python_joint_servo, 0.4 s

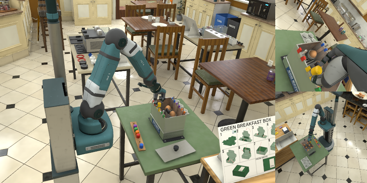R joints -20 18 128 -3 -5, 509 179 214, 2 -5 -100, 91 41 0, 19, tips 16 23 124, 15 71 125, 7 44 67. Torso joints 677. Base. Camera -90 -942 1033, 32 80 -51, 94 -34 5
arm.servo_j([-0.355, 0.306, 2.232, -0.045, -0.086])
arm.gripper.move(0.019)
arm.move_thumb(0.016, 0.023, 0.124)
arm.move_index(0.015, 0.071, 0.125)
arm.move_middle(0.007, 0.044, 0.067)
torso.move(0.677)
base.move(0.000, 0.000, 0.000)

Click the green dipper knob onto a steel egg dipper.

arm.servo_j([-0.356, 0.267, 2.225, 0.004, -0.091])
arm.move_thumb(0.015, 0.023, 0.124)
arm.move_index(0.016, 0.070, 0.125)
arm.move_middle(0.006, 0.044, 0.073)
